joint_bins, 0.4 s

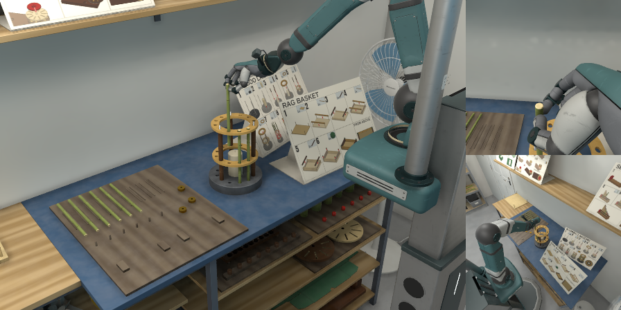R joints -23 9 128 -13 52, 549 248 1216, 23 61 -76, 96 -28 6, 0, tips 18 36 106, 19 56 108, 6 45 62. Torso joints 778. Base. Camera -541 1130 1764, 68 -56 -48, -64 -77 -2

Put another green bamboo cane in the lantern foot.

128 143 134 105 130 0 128 128 128 128 128 128 128 128 128 128 128 128 128
